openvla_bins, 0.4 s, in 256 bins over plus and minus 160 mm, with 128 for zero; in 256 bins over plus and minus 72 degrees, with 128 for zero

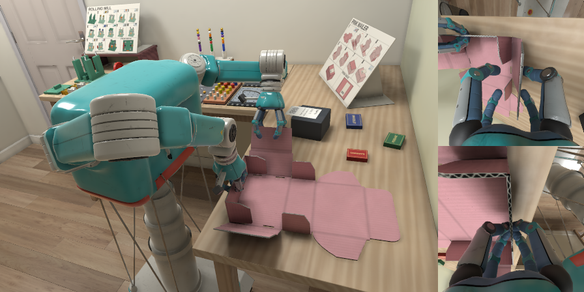R 45 112 872, 22 67 71, -46 -57 68, 1, tips 0 -7 122, 7 0 121, 0 8 122, -7 0 122. L 152 -36 957, -3 99 13, -45 -13 89, 50, tips 0 31 123, 32 0 124, 0 -32 123, -32 0 123. Base. Camera 609, -11 -84 -52

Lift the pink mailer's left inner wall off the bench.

128 128 128 128 128 128 1 128 128 128 128 128 128 128 128 128 128 128 128 110 142 80 128 128 128 100 128 128 128 128 128 128 128 128 128 128 128 128 128 128 128
